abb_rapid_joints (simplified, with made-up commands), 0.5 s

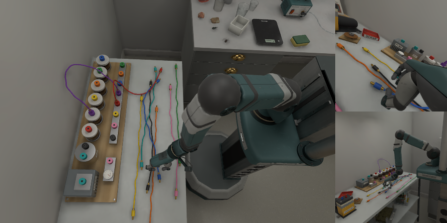R joints -22 54 130 -45 22, 465 192 38, 2 25 -97, 100 7 4, 15, tips 17 26 106, 17 69 108, 7 43 74. Torso joints 784. Base. Camera 477 358 994, -5 -44 -90, -100 -1 6
MoveAbsJ [-21.9,54.0,129.6,-45.2,22.3], v10, fine, tool0;
g_MoveTo 15.4;
Set_thumb [16.9,25.8,106.1];
Set_index [17.0,68.9,107.5];
Set_middle [6.5,43.3,74.0];
Set_torso [784.5];
Set_base [0.0,0.0,0.0];

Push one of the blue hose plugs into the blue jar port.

MoveAbsJ [-23.0,56.0,128.2,-45.5,23.3], v20, fine, tool0;
g_MoveTo 15.6;
Set_thumb [16.3,26.1,106.0];
Set_index [17.0,69.2,107.6];
Set_middle [6.6,43.6,73.7];
